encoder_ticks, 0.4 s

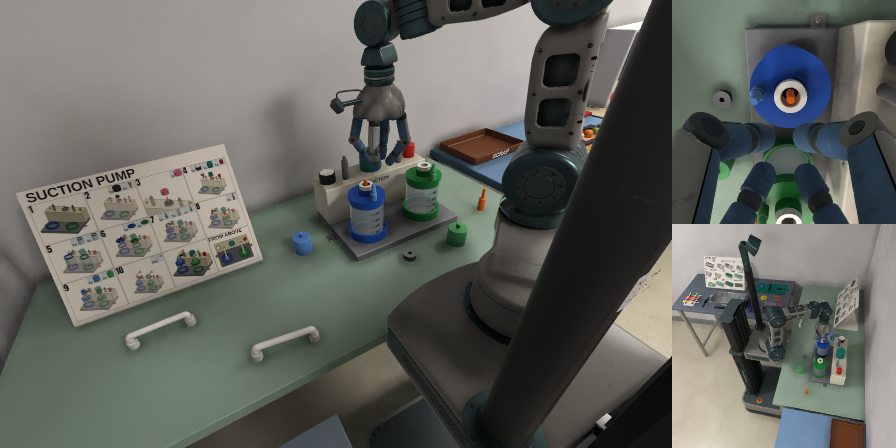R joints 53 -82 -1 105 -1 76 74, 438 21 225, 0 0 -100, 71 -70 0, 29, tips 0 -23 158, 23 0 157, 0 25 158, -23 0 157. Torso joints 588. Base. Camera -130 376 534, 75 -30 -59, -43 -90 -9
2655,1116,2036,3246,2039,2908,2888,29,0,-23,158,23,0,157,0,25,158,-23,0,157,588,0,0,2048

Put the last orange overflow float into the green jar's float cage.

2780,1188,1977,3300,2043,2917,2688,26,0,-23,158,23,0,157,0,23,158,-23,0,157,588,0,0,2048
